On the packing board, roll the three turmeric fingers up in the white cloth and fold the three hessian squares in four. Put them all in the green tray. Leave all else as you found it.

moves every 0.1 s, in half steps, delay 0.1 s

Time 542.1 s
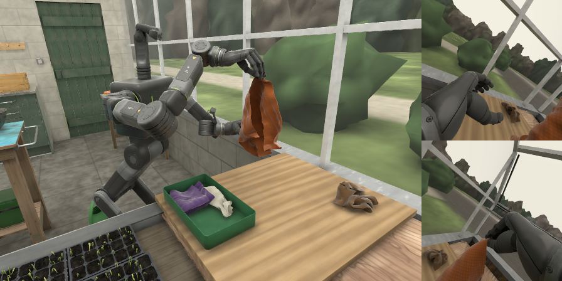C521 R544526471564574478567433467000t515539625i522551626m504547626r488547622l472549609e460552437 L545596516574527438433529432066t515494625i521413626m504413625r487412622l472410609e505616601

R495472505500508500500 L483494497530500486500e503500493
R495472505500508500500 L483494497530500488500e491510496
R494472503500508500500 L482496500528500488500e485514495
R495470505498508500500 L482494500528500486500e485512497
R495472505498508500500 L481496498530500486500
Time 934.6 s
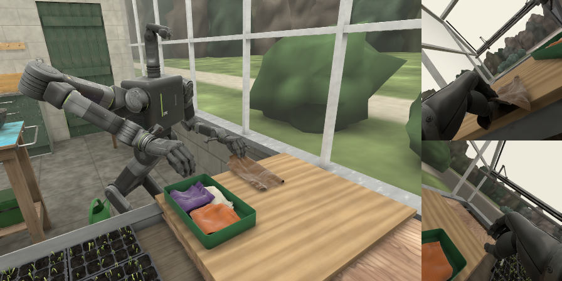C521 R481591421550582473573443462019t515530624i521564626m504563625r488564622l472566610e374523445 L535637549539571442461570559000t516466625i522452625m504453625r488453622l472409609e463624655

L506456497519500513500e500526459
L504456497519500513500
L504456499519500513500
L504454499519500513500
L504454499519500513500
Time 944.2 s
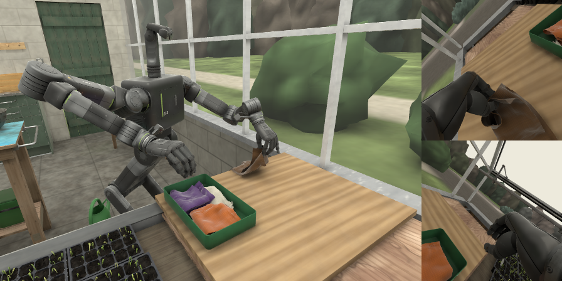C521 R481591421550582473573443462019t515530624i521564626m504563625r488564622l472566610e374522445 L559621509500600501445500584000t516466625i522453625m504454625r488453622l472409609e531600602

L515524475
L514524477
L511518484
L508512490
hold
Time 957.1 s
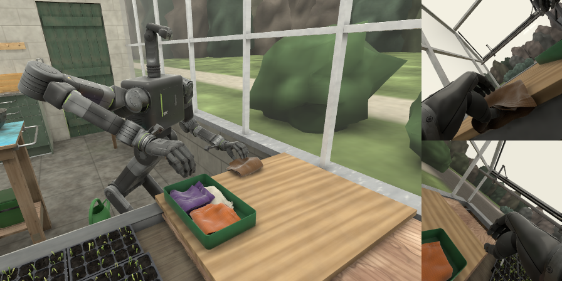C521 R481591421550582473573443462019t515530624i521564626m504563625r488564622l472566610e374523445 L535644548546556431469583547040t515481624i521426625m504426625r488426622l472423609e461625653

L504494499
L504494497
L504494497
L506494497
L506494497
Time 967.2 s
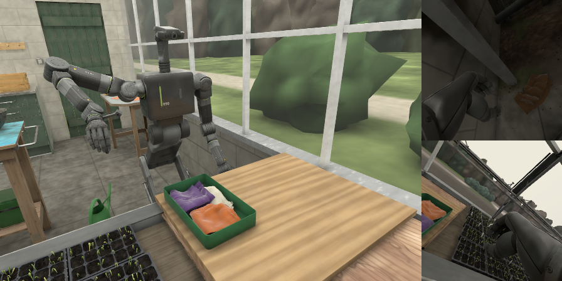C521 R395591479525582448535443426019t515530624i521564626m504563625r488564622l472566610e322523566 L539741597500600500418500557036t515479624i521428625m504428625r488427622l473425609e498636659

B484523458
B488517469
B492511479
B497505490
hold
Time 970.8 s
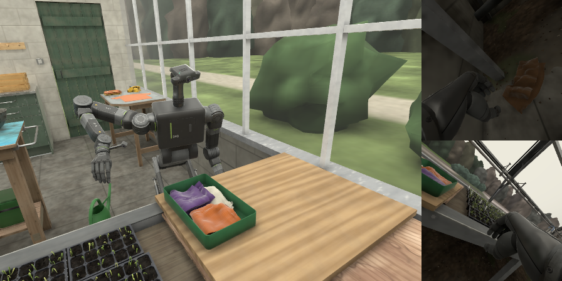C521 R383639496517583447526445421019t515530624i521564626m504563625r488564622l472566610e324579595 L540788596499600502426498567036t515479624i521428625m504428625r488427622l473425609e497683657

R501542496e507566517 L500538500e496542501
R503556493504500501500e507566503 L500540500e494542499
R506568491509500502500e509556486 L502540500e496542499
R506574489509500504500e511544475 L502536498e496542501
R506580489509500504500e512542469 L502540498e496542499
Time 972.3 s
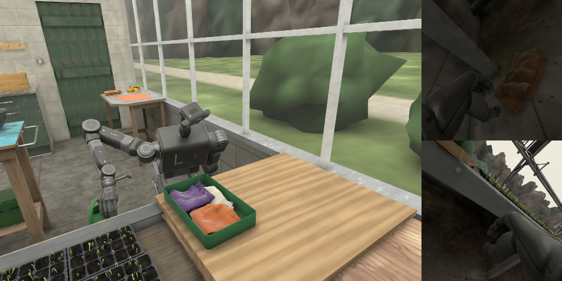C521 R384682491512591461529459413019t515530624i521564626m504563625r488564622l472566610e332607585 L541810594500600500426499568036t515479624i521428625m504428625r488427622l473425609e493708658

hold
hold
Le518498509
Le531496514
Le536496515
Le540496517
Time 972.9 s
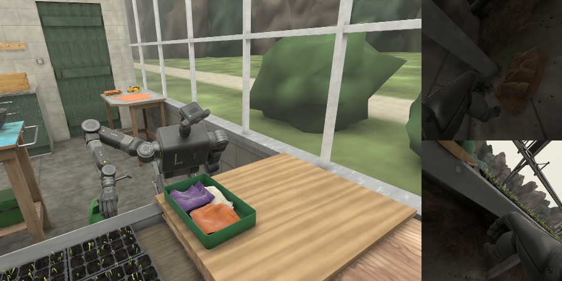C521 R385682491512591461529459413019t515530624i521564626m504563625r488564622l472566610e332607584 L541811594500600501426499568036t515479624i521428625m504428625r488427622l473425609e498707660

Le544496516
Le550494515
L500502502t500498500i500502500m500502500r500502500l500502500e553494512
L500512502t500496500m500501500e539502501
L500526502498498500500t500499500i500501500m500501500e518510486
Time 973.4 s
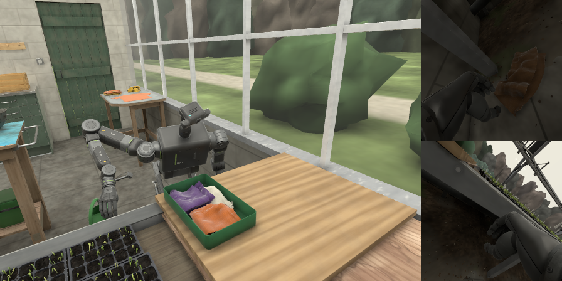C521 R384682491512591461529459413019t515530624i521564626m504563625r488564622l472566610e332607585 L541811595500600501426499568034t515478624i521429625m504429625r488428622l472426609e510706663

L501544504t500497500i500501500m500501500e505518473
L501556506t500501500e499526462
L499564506500498498500e503530455
L499564504t500501500e517528450
L499564504498496498500e526528444
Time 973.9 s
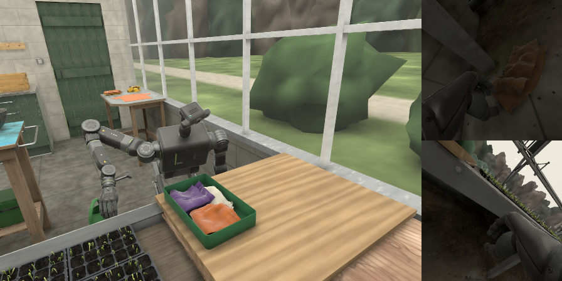C521 R384682491512591461529459413019t515530624i521564626m504563625r488564622l472566610e332607585 L541825596501600500425501566032t515477624i521430625m504430625r488429622l472427609e513713653

L501560506e530526437
L499548506
L503532504
L500516502
L500504500
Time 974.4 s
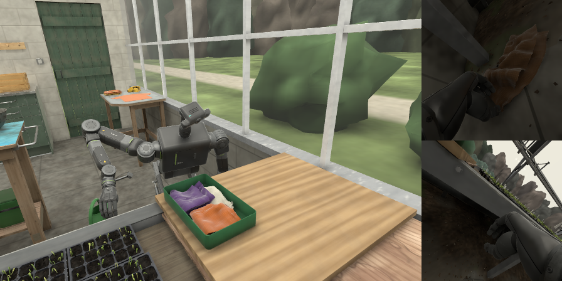C521 R385682491512591461529459413019t515530624i521564626m504563625r488564622l472566610e332607584 L541838597501600499424502565032t515477624i521430625m504430625r488429622l472427609e518718640

hold
hold
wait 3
L498498502
hold
L498498500
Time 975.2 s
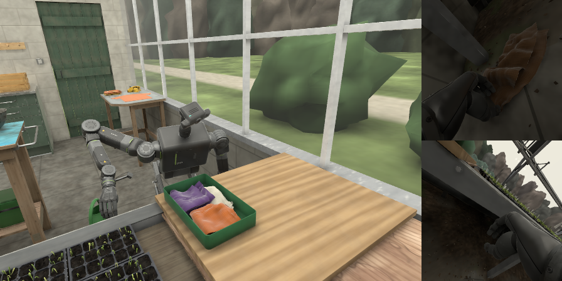C521 R385682491512591461529459413019t515530624i521564626m504563625r488564622l472566610e332607584 L541838597501600499424502565032t515477624i521430625m504430625r488429622l472427609e518718640

hold
hold
L500502500
L502506500
L504508497
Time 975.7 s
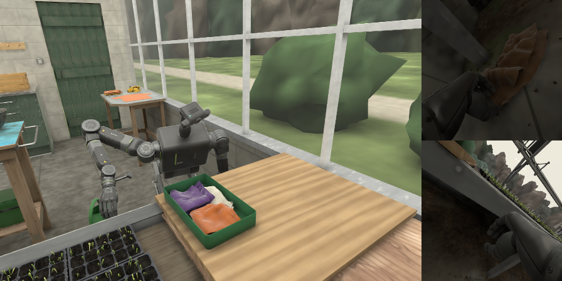C521 R385682491512591461529459413019t515530624i521564626m504563625r488564622l472566610e332607584 L541839597501600499424502565032t515477624i521430625m504430625r488429622l472427609e518718639

L504510497
L502510500500498500500
L504510499
L502508500
L502506498
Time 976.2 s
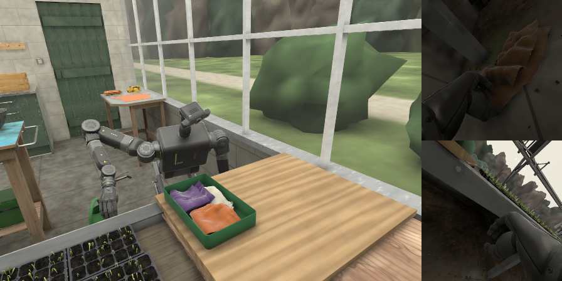C521 R385682491512591461529459413019t515530624i521564626m504563625r488564622l472566610e332607584 L542841596501600499424502565032t515477624i521430625m504430625r488429622l472427609e520719633

L500506502
L500504500
L498504500
L498506500
L500498500
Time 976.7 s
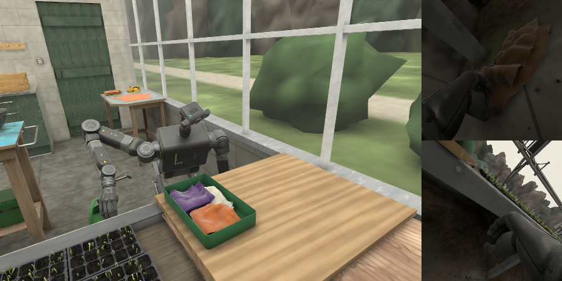C521 R384682491512591461529459413019t515530624i521564626m504563625r488564622l472566610e332607584 L542843596501600499424502565032t515477624i521430625m504430625r488429622l472427609e520720630

Lm500499500
hold
hold
hold
hold
hold
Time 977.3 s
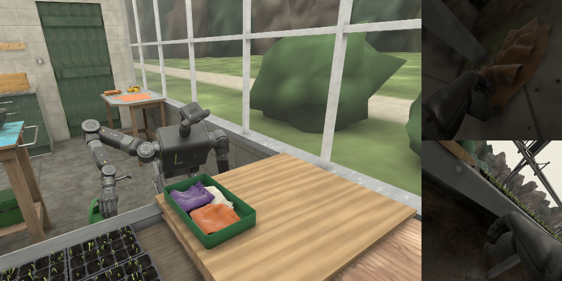C521 R385682491512591461529459413019t515530624i521564626m504563625r488564622l472566610e332607584 L542843596501600499424502565032t515477624i521430625m504429625r488429622l472427609e520720631

L500500500
L500502500
hold
hold
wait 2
L500500500
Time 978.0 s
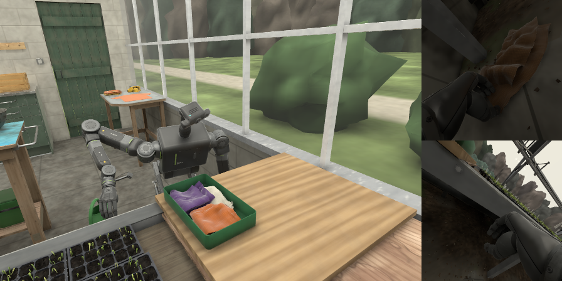C521 R384682491512591461529459413019t515530624i521564626m504563625r488564622l472566610e332607584 L542843596501600499424501565032t515477624i521430625m504429625r488429622l472427609e520720630

Lm500501500r500501500l500501500
Lt500495500i500505500m500505500r500505500l500505500
L502498498r500505500
L504498497i500505500m500505500r500505500l500505500
L505500495t500495500i500505500m500505500r500505500l500505500
L505500495t500495500i500505500m500505500r500505500l500505500
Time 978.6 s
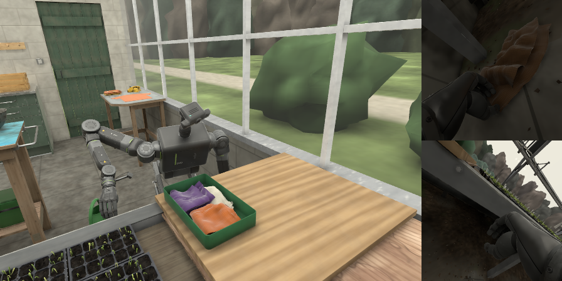C521 R385682491512591461529459413019t515530624i521564626m504563625r488564622l472566610e332607584 L542843596501600499424501565024t515475625i521436625m504436625r488436622l472434609e520720630

L506500497t500499500i500505500m500505500r500505500l500505500
L507500497i500505500m500505500r500505500l500505500
L507500495i500505500m500505500r500505500l500505500
L507498495i500505500m500505500r500506500l500505500
L507498495i500506500m500505500r500506500l500505500
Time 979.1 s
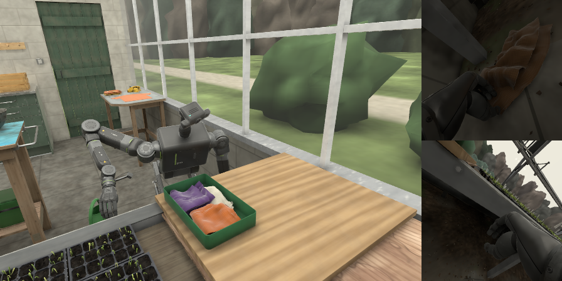C521 R385682491512591461529459413019t515530624i521564626m504563625r488564622l472566610e332607584 L543843595501600499424501565018t514477625i521444626m504443625r488444622l472442609e521720630

L506498497i500506500m500505500r500506500l501505500
L506498497i500506499m500505500r500506500l501505500
L504500497i500506499m500506500r500505500l500505500
Lm500506500l500504500
L498502502t501489498i499503499m500501499
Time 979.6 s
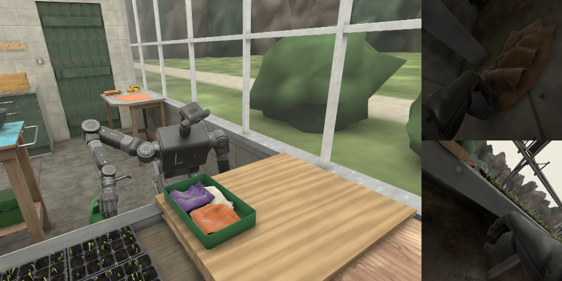C521 R384682491512591461529459413019t515530624i521564626m504563625r488564622l472566610e332607584 L544842594501600499424502565008t515475625i521453625m504451626r488453622l472450609e521720629

L498502502t501482496i499506498m501503498
Lt502478494i499508496m501504497
hold
Li499509496
L500500500
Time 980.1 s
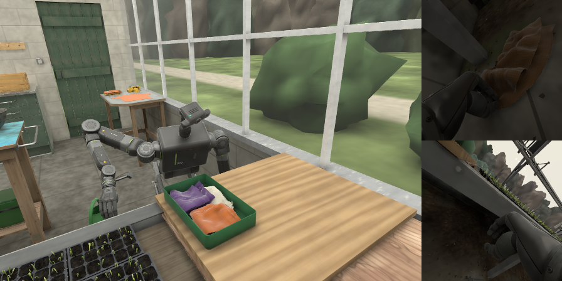C521 R385682491512591461529459413019t515530624i521564626m504563625r488564622l472566610e332607584 L544843594501600499424502565000t515467624i522452625m505454624r488453622l472451609e521720629

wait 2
L500496500
L500492500t501483495
L498486502
L498482500
L500480500
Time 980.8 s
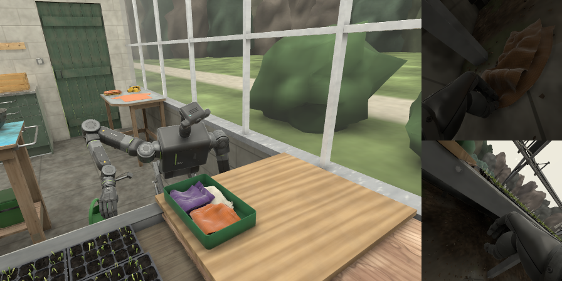C521 R385682491512591461529459413019t515530624i521564626m504563625r488564622l472566610e332607584 L544841594501600499424502565000t515466624i522452625m505453624r488453622l472451609e520719634

L500478500m500504499
L500478500
L500478500498502500500t502483494
L498480500
L500480502
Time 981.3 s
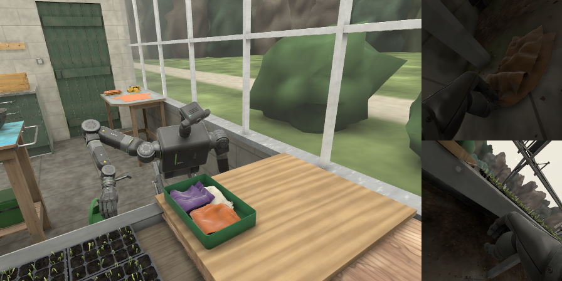C521 R385682491512591461529459413019t515530624i521564626m504563625r488564622l472566610e332607584 L544835594501600499424502565000t515466624i522452625m504454625r488453622l472451609e518717643

L500480500
L500480500
L500484500
L500490500
L500494500
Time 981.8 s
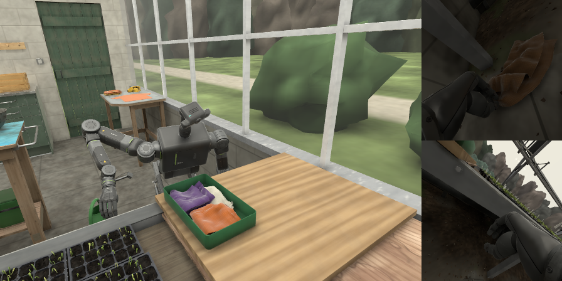C521 R385682491512591461529459413019t515530624i521564626m504563625r488564622l472566610e332607584 L544831594501600498424502565000t515466624i522452625m504454625r488453622l472451609e516715647

hold
hold
hold
L500490498
L500480498
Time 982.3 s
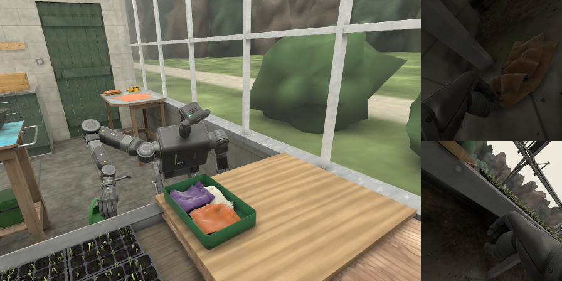C521 R385682491512591461529459413019t515530624i521564626m504563625r488564622l472566610e332607584 L544830594501600498424502565000t515466624i522452625m504454625r488453622l472451609e516715648

L497468496
L497460494
L497456494
L499456494500500498500
L499456494
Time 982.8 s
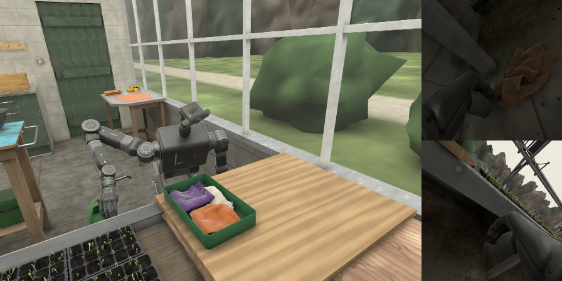C521 R385682491512591461529459413019t515530624i521564626m504563625r488564622l472566610e332607584 L543820593502600499424502565000t515466624i522452625m504454625r488453622l472451609e514710657

L497456494e522480528
L497456494e523480526
L497458496
L497456496
L498458498
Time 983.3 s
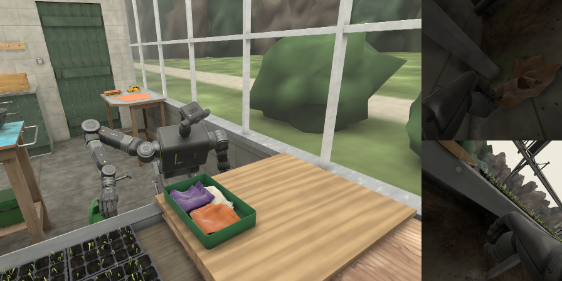C521 R385682491512591461529459413019t515530624i521564626m504563625r488564622l472566610e332607584 L543808591502600499424503565000t515466624i522452625m504454625r488453622l472451609e519705664

L497458496498500498500
L497456496497502496500
L498456498497502496500
L500456498495500497500
L500458500e508480521
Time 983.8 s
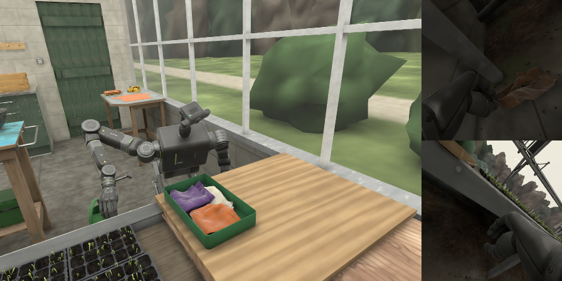C521 R385682491512591461529459413019t515530624i521564626m504563625r488564622l472566610e332607584 L542796590504600496425506566000t515466624i522452625m504454625r488453622l472451609e519700670

L498456500497502496500e512480520
L498456498
L498456498498502498500
L500456498495500497500
L498456498
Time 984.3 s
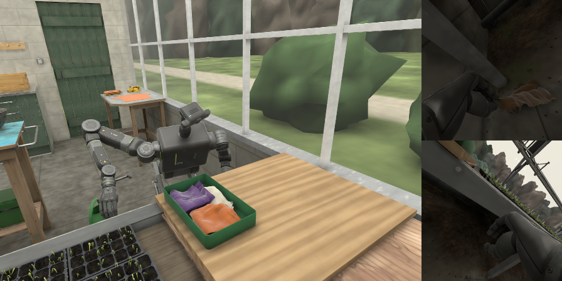C521 R385682491512591461529459413019t515530624i521564626m504563625r488564622l472566610e332607585 L542784590507600494426510566000t515466624i522452625m504454625r488453622l472451609e521694675

L498456498498502498500
L498456498497502496500
L498458498
L498456498497500496500e507480515
L498456500497502496500
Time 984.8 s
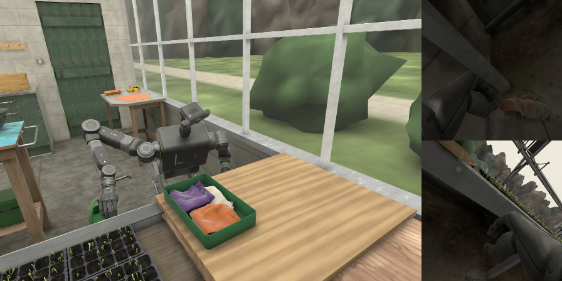C521 R385682491512591461529459413019t515530624i521564626m504563625r488564622l472566610e332607584 L541772589510599491426513567000t515466624i522452625m504454625r488453622l472451609e522689679

L498456500497502496500
L498458498
L500456498496500499500
L500458498495500497500
L498456498497502496500
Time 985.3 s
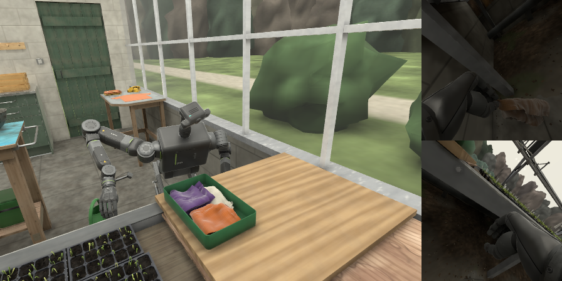C521 R385682491512591461529459413019t515530624i521564626m504563625r488564622l472566610e332607584 L541760589512599489428517567000t515466624i522452625m504454625r488453622l472451609e522684683

L498456498497502496500e510480510
L498458498
L498458500498502498500
L498458500498502498500
L500466498498500498500
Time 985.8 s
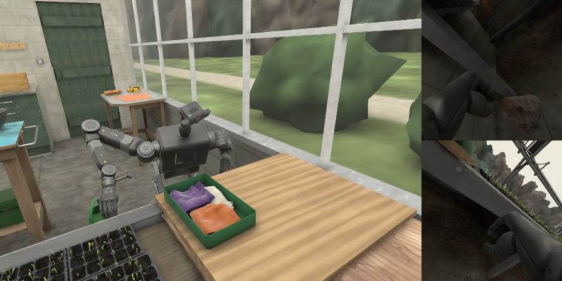C521 R385682491512591461529459413019t515530624i521564626m504563625r488564622l472566610e332607584 L540749589514598486429520568000t515466624i522452625m504454625r488453622l472451609e524678686

L500478498498500498500
L500490500
hold
hold
hold
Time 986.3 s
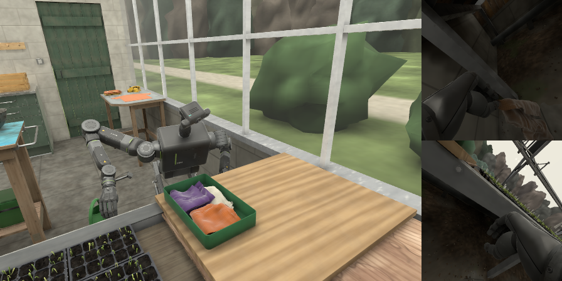C521 R385682491512591461529459413019t515530624i521564626m504563625r488564622l472566610e332607584 L540746588515598486429521568000t515466624i522452625m504454625r488453622l472451609e523677686

hold
hold
hold
hold
hold
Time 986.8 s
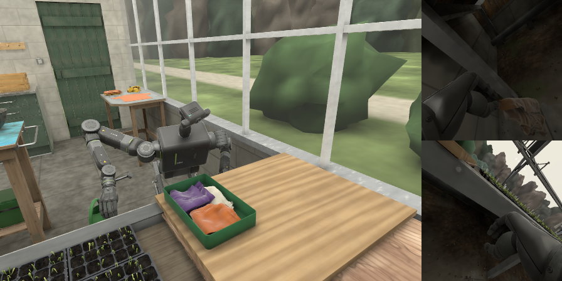C521 R385682491512591461529459413019t515530624i521564626m504563625r488564622l472566610e332607584 L540746588515598486429521568000t515466624i522452625m504454625r488453622l472451609e523677686

hold
hold
hold
R500496502
R500492502 L500500502
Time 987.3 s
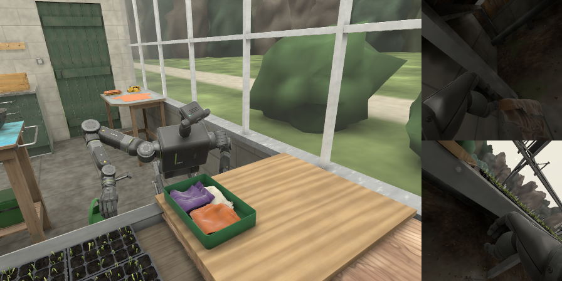C521 R384682491512591461529459413019t515530624i521564626m504563625r488564622l472566610e332607584 L540746588515598486429521568000t515466624i522452625m504454625r488453622l472451609e523677686

R500488502e496498503
R502486502e490498500
R500484500e489496498
R500482500e489490498 Le498496498
R500478500498500500500e489486498 Le497496496
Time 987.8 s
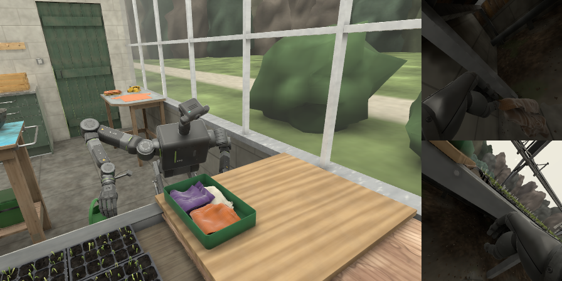C521 R384678491512591461529459413019t515530624i521564626m504563625r488564622l472566610e330605585 L540746588515598485429521567000t515466624i522452625m504454625r488453622l472451609e523677686

R500474502e487482496 Le497494496
R502472502e485480495 L500502502e495492495
R502470502e485478495 Le493490495
R500468502e485476495 Le493488495
R500466502e485474495 Le493486493
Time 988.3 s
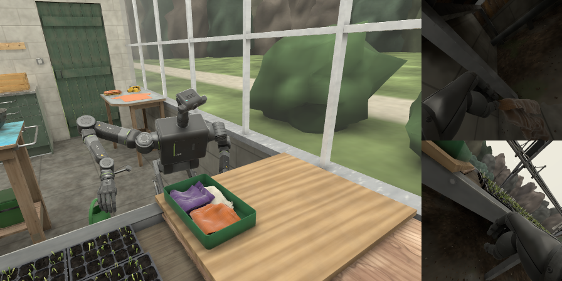C521 R384670492512591460529458414019t515530624i521564626m504563625r488564622l472566610e326600584 L540746588515598485429521567000t515466624i522452625m504454625r488453622l472451609e521674685

R500464500e484472493 Le491486494
R500462500e486470492 Le488484492
R502458500500500500500e487468494 Le488482490
R502456502e487468494 Le490480490
R502458500e489466494 Le488480488
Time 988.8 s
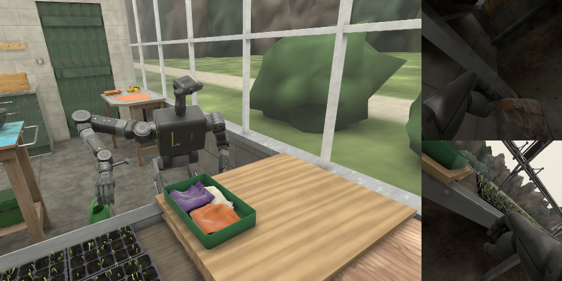C521 R384660492512591460529458414019t515530624i521564626m504563625r488564622l472566610e322591582 L540746588515598485429521567000t515466624i522452625m504454625r488453622l472451609e518669683

R502456500e491464496 Le488480488
R502454500e491464498 Le488480488
R502452500e492464500 Le487478486
R500454500e492466500 Le487478486
R502458500e494466499 Le487478484
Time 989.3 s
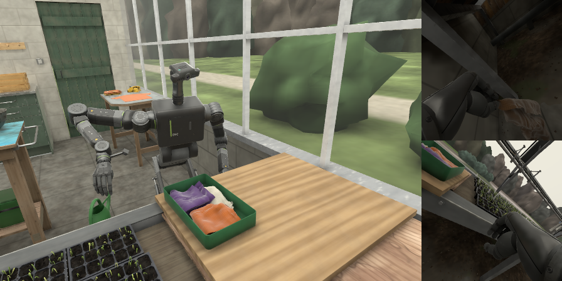C521 R384647492512591460529458414019t515530624i521564626m504563625r488564622l472566610e320581582 L540746588515598485429521567000t515466624i522452625m504454625r488453622l472451609e515663680

R502458500e494466499 Le487478484
R504460499e493470497 Le489478484
R502460500e494468499 Le488476482
R502460500e496466499 Le488476480
R502462498e496468499 Le488474478
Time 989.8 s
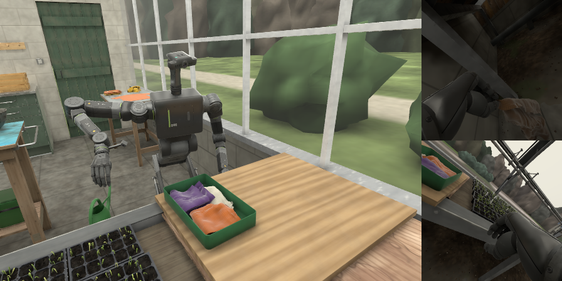C521 R384636492512591460529458414019t515530624i521564626m504563625r488564622l472566610e319572582 L540746588515598485429521568000t515466624i522452625m504454625r488453622l472451609e511657675

R504460497e495468497 Le489474476
R502458500e496464499 Le489472474
R502460500e496464499 Le490472471
R504462499e498466498 L500498500e494470471
R504462497e498466498 Le498470468
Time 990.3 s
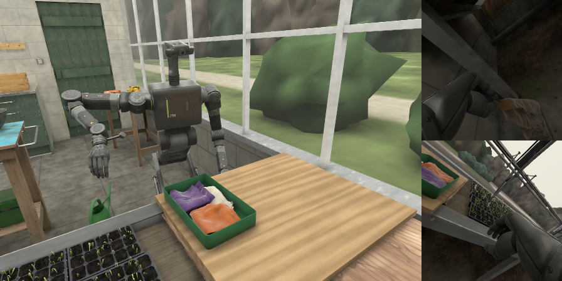C521 R384626492512591460529458414019t515530624i521564626m504563625r488564622l472566610e318563581 L540746588515598485429521567000t515466624i522452625m504454625r488453622l472451609e509649667

R502466498502500502500e498466498 Le501470465
R502468500e498468498 Le505470464
R504470499e498472500 Le506474466
R502472500e498474500 L502500500e504478471
R502474500e498476502 Le505480473
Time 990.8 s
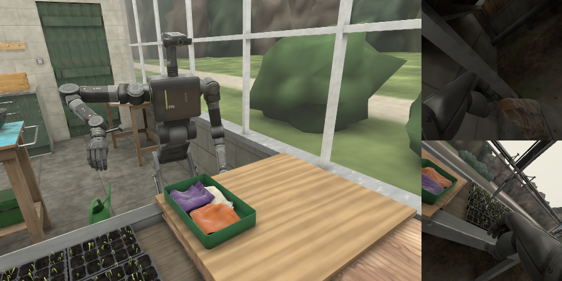C521 R384618492512591461529459413019t515530624i521564626m504563625r488564622l472566610e317555581 L540746589515598485429521568000t515466624i522452625m504454625r488453622l472451609e510642658

R504476499e498478500 L502498498e503482473
R504478497e500482500 Le503484475
R502482498e500484500 Le502486479
R502486498e500486502 L502498500e502488481
R502490500e500490500 Le501492485
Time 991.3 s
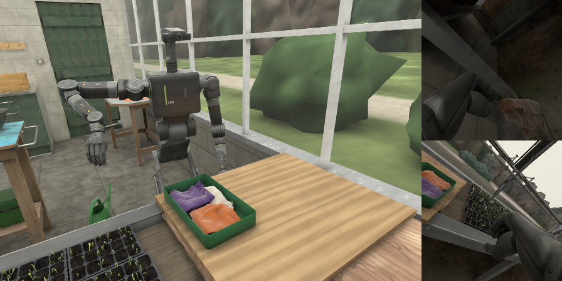C521 R384613491512591461529459413019t515530624i521564626m504563625r488564622l472566610e317550580 L540746588515598485429521567000t515466624i522452625m504454625r488453622l472451609e511637652

R502494500
hold
hold
hold
B500499501
B503496507
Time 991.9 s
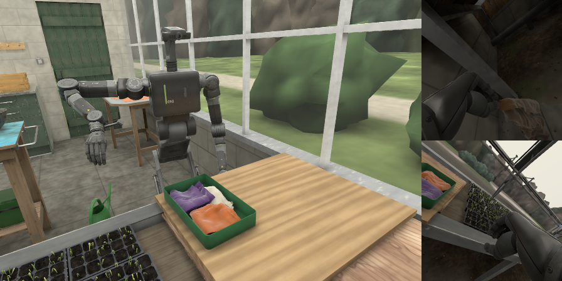C521 R384612492512591461529459413019t515530624i521564626m504563625r488564622l472566610e317550580 L540746588515598485429521568000t515466624i522452625m504454625r488453622l472451609e511637651

B506489518
B510482529
B514476539
B518470548
B522465557
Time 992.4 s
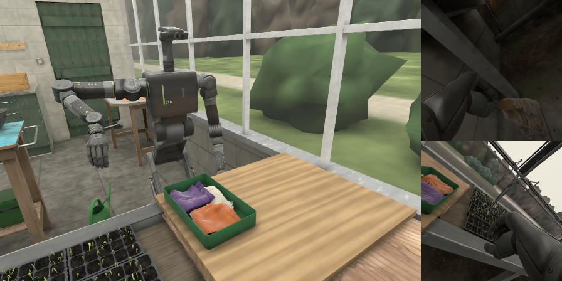C521 R393612478515591462537459417019t515530624i521564626m504563625r488564622l472566610e317550555 L537746590516598487423521560000t515466624i522452625m504454625r488453622l472451609e500637649

B525461565
B526459570
B528456574
B530454577
B531453579
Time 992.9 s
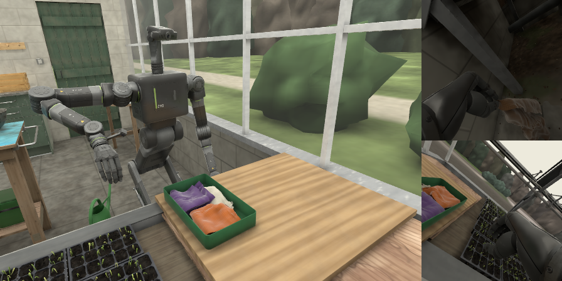C521 R419612448525591467558459429019t515530624i521564626m504563625r488564622l472566610e327550501 L530746593519598492410521538000t515466624i522452625m504454625r488453622l472451609e478637640

B530454578
B529455575
B527458571
B525461566
B522465558
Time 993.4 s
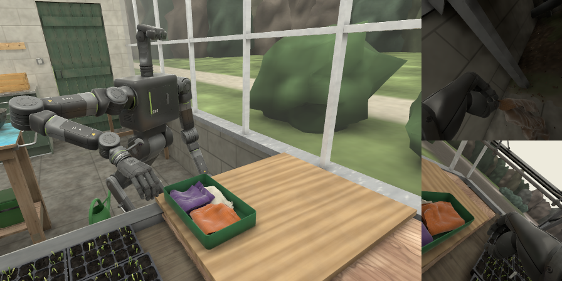C521 R457613423533591476575459448019t515530624i521564626m504563625r488564622l472566610e352550449 L521746594521598498403521511000t515466624i522452625m504454625r488453622l472451609e459637625

B519469552
B515475542
B511480532
B507487521
B503494510
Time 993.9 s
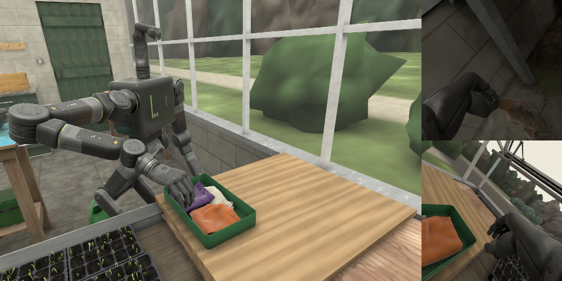C521 R481613414536591482583459462019t515530624i521564626m504563625r488564622l472566610e371550425 L517746593521598501402521495000t515466624i522452625m504454625r488453622l472451609e451637615

hold
hold
hold
hold
hold
